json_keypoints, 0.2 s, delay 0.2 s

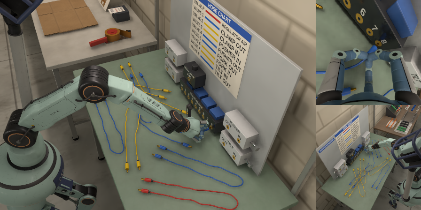R 703 127 40, 62 40 -68, 66 -74 17, 1, tips 0 -10 133, 5 3 130, -8 6 134. Base. Camera 485 -798 1105, 1 72 -70, 100 -2 0
{"arm": {"points": [628.7, 79.7, 121.3, 696.1, 135.2, 38.3, 710.2, 119.4, 41.9], "thumb": [0.0, -9.8, 133.4], "index": [5.2, 3.0, 130.0], "middle": [-8.3, 6.2, 133.9]}, "base": [0.0, 0.0, 0.000]}

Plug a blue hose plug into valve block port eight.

{"arm": {"points": [633.7, 82.4, 121.5, 702.3, 137.2, 39.2, 715.4, 122.5, 42.7], "thumb": [0.0, -3.8, 128.7], "index": [3.2, 2.0, 128.8], "middle": [-1.2, 0.2, 127.7]}, "base": [-0.1, -0.1, 0.000]}
